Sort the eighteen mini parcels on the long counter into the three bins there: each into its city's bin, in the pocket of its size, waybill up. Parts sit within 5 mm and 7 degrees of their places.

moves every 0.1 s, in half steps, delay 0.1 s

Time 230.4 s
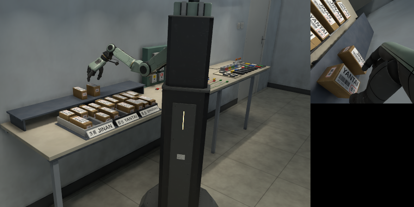C520 R385635754470591529431500428043t520513649i519599650m508552590r487549579e487604714

R491532501502496501500
R492540499502496501500
R496542499501496503500
R500538500
R502526501
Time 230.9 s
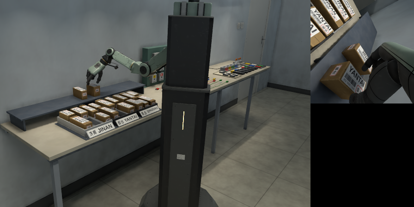C520 R383645754468590529433500426043t520513649i519599650m508552590r487549579e487605713

R500512500
hold
hold
hold
Rt500502500i500498500
Rt500505500i500495500
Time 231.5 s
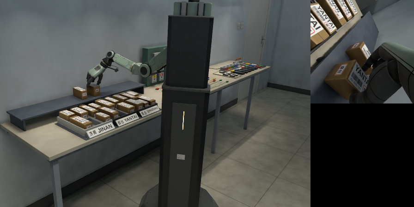C520 R383647754468590529433500426043t520513649i519599650m508552590r487549579e487606713

hold
R500500500t500504500i500495500
Rt500504500i500495500
Rt500499500i500495500
Rt500501500i500498500
Rt500506499i501495499m500500498r500500498
Rt500511499i501492499m500499496r500500496
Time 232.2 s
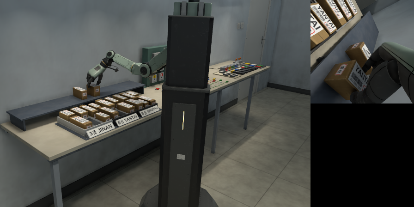C520 R383647754468590529433500426036t519517649i519592650m508552590r487549579e487606713

Rt501511499i501491499
R500498500t501511499i501489499m500500496r500500496
R503486499m500500496r500500497
R507472492m500500496r500500497
R524470473t500511499m500500496r500501497
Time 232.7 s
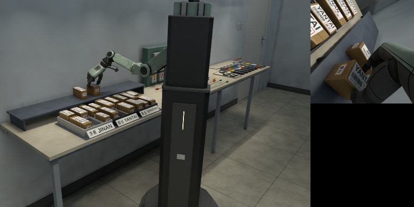C520 R383646754468590529433500426033t520519649i520591650m508552583r487549574e488606713

R542478452
R554484439502500501500m500500496r500501497
R560490435
R564496428502498501500m500501497r500501497
R568496424
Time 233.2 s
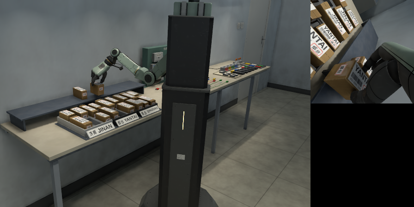C520 R396641739467589530433501426033t520519649i520591650m508552578r487550570e499622701

R572496419499498502500
R573496417499500502500m500502499r499501499
R573496417502500501500
R573496417502498501500
R573498417
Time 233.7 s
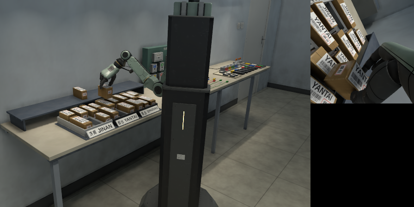C520 R416639716465588532433500425034t520519649i520591650m508554576r486551567e516635687

R573498417500498500500
R573500417
R572508419502500501500
R562524430
R549546446499498502500
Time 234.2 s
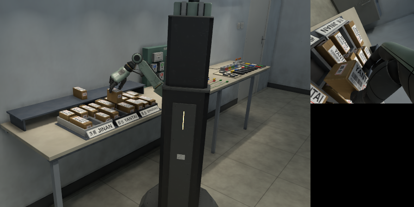C520 R435640694463587533434501425034t520519649i520591650m508554576r486551567e536642673

R531558465
R515554484500500500500
R504538495
R501518498
hold
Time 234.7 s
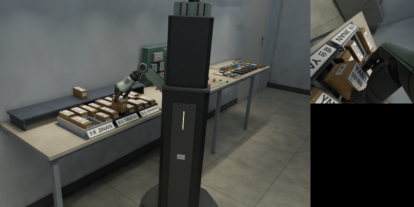C520 R441653687462587533434500425034t520519649i520591650m508554576r486551567e548644667

hold
hold
R500506500
R501514498497500501500
R501516498
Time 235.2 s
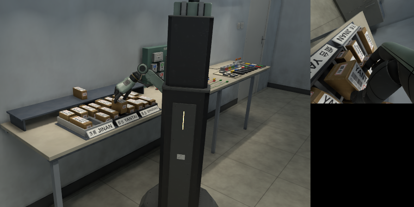C520 R441654687462587533434500425034t520519649i520591650m508554576r486551567e549644667

R503516499
R503518497
R504518495
R500526500498498495500
R496534505495500492500
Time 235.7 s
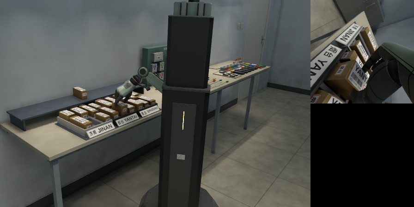C520 R441660686463588531435500424034t520519649i520591650m508554576r486551567e551644666

R493534508492500493500
R493526506494500493500
R497514503
hold
hold
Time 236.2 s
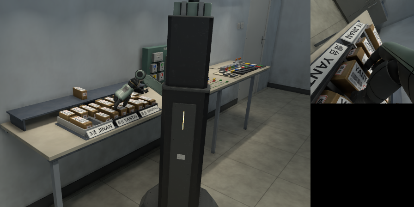C520 R440666688468590528434500424034t520519649i519591650m508554576r486551567e549644667

hold
Rt500508499i501492499
R500498500t500503500i500497500
R500496500t500499500i500501500
R500494500
R499482502t500499500
R494470504t500499500i500501500
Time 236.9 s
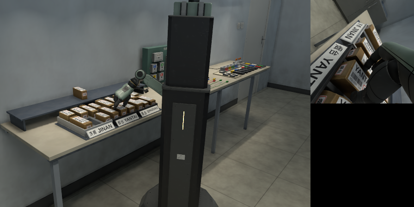C520 R440666688467590528434500425036t520518649i519593650m508554576r486551567e549644667

R475462516t500497500i500502500
R452460529i500504500m500499504r500499503
R430466542498502499500t500498500m500498508r500499506
R416472551m500498509r501499506
R411474553500502500500t500501500m500499508r501499507
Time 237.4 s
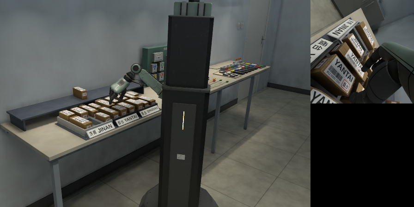C520 R430656694468590528434499425040t520515649i519596650m508553580r486551570e535642673

R413474552m500500506r500499506
R413476552502504501500r500498505
R413476554r500499503
R411476553500502500500
R411476553499502502500
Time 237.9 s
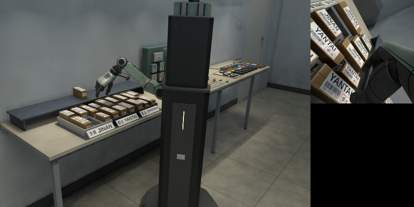C520 R404649711469591529432500427039t520516649i519596650m508552589r487548579e506630688

R413476552501502503500
R413476552501504503500m500500501
R413478552
R416478551
R424480546502502501500
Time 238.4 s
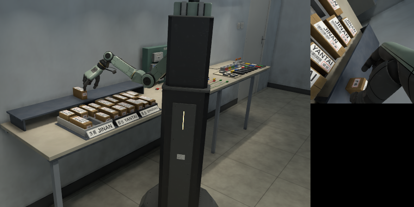C520 R382643724470591529431500428039t520516649i519597650m508552590r487548579e490617697

R432484542
R441488535501502503500
R456494526
R472500517
R488502508
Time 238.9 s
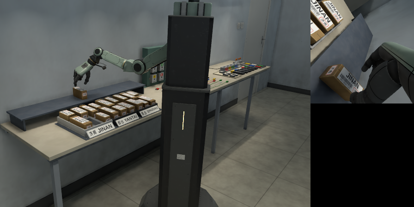C520 R364639735471591530430500429039t520516649i519597650m508552590r487548579e475597705

hold
hold
hold
R498514499500502500500t500503500i500497500
R497530501m500500499
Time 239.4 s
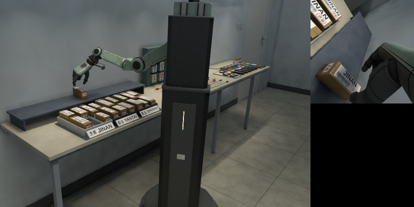C520 R362640736470591530429500429039t520516649i519597650m508552590r487548579e474595705

R500538500t500506499i501493499m500500497r500500498
R502536501t500501500i500498500m499500500r500500501
R502532501t500503500i500496500m499500500r501500500
R500524500t500499500i500502500m500500502r500500501
R500512500i500501500
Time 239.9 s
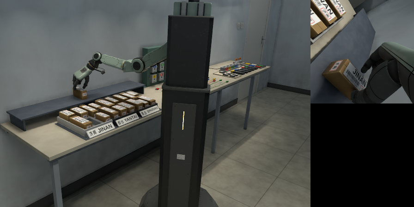C520 R362649736470591530429500430032t520520649i520592650m508552589r487548579e474596705

R501504498500502500500
hold
hold
Rt500502500i500498500
Rt500505500i500495500
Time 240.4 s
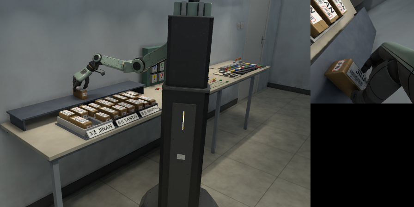C520 R362650736471591530428500430033t520520649i520592650m508552590r487548580e474596705

hold
Rt500504500i500495500
Rt500499500i500495500
Ri500495500
Rt500502499i500497499m500500499
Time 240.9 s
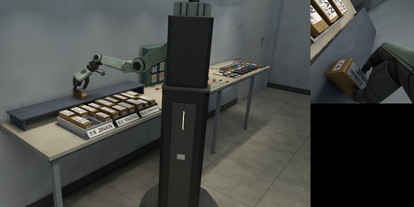C520 R362650736471591530428500430027t520523649i520587650m508552590r487548580e474596705

Rt500509499i500495499m500500497r500500498
Rt501513498i501493498m500499496r500500496
Ri501492499m500500496
R500496500i501490498m500500496r500500496
R501486498m500500496r500500497
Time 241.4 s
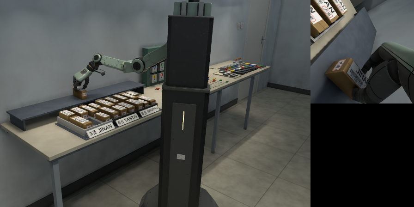C520 R362650736471591530428500430024t520526648i520586650m508552585r487548576e474596705

R505474493m500500496r500500497
R515472472499498502500m500500496r500501497
R527476446
R535486428502498501500m500500496r500501497
R539492416502498501500
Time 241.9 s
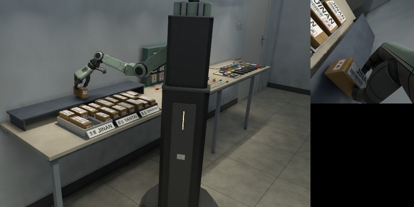C520 R366645728469590530429499430024t520526648i520585650m508552580r487549571e478603701

R543496412502498501500t500510499m500501497r500501497
R544498408502496501500
R545498406
R546498404500498500500m500501499r500501499
R546498404500498500500
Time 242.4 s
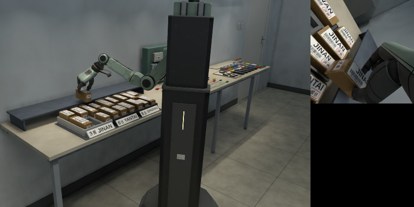C520 R378644703468589531431500428024t520526649i520585650m508553576r487551568e490620687

R546498404500496500500
R546498404502496501500
R545498406
R548498405500498500500
R547498407500496500500
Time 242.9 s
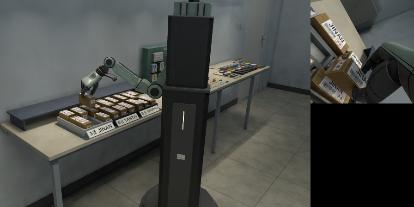C520 R390643677466589531432500426025t520526649i520585650m508554575r487551567e501630674

R545504406500496500500
R544510410501496503500
R536528424
R527546442500498500500
R517550466
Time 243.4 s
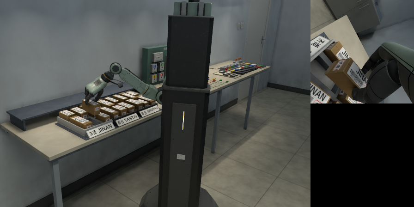C520 R402647653464588531434500424025t520526649i520585650m508554575r487551567e513636665

R508546486
R501528496
hold
hold
hold
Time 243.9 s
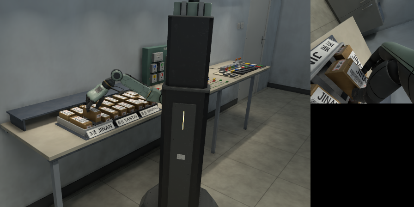C520 R403656650464588531435500424025t520526649i520585650m508554575r487551567e518638664

hold
R500508500
R503518499503500499500
R503520499
R501518498
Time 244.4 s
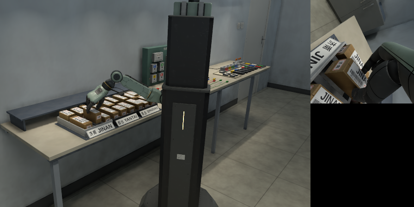C520 R403658650464588532435501424025t520526649i520585650m508554575r487551567e519638664

R503518497
R506518496498500499500
R503526499497500497500
R497534503496500494500
R494534504494500493500
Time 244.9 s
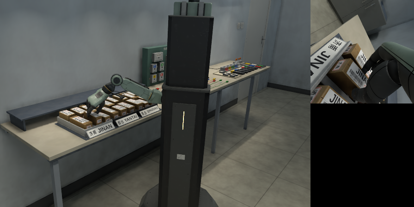C520 R404665649466589531435501424025t520526649i520585650m508554575r487551567e521639664

R494528504495500496500
R497516503
hold
R502500501
hold
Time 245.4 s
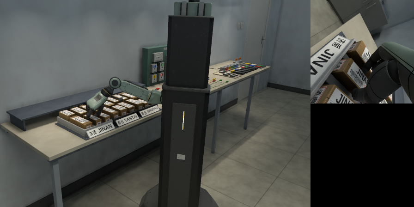C520 R403669650468590528435501424025t519526649i520585650m508554575r487551567e520638664

Rt500507499i501493499
Rt500502500i500498500
R500498500t500499500i500501500
hold
R500496500t500499500
R500480500t500499500i500501500
R500458500t500497500i500503500
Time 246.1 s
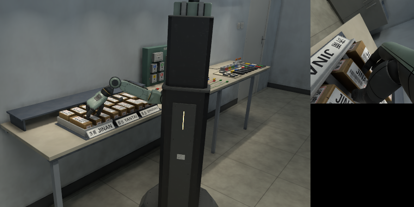C520 R403668650468590528435501424028t519524649i519587650m508554575r487551567e519638664

R500432500t500493500i500507500m500499504r500499503
R500410500t500491500i500510500m500499507r500497507
R500400500t500491500i500509500m500501508r500498509
R500404500m500500507r500498507
R500424500m500500507r500500505
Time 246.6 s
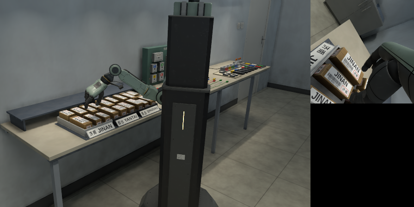C520 R403644650468590528435500424044t519513649i519599650m508554584r487549576e511635664

R498448499m500499505r500500503
R498474499r500500502
R500492500m500500502
Rr500500501
hold
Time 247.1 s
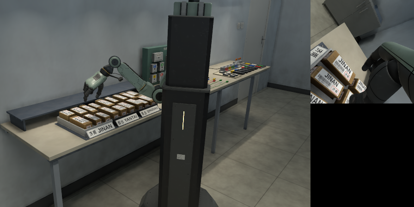C520 R403637650468590528435501424045t519512649i519599650m508553589r487548579e507633664

hold
hold
hold
hold
hold
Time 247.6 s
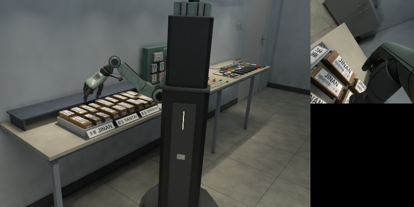C520 R403637650468590528435501424045t519512649i519599650m508553590r487548580e507633664

hold
hold
hold
hold
hold
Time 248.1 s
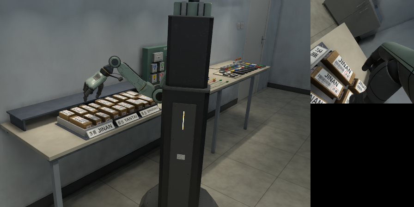C520 R403637650468590528435501424045t519512649i519599650m508553590r487548580e507633664

done
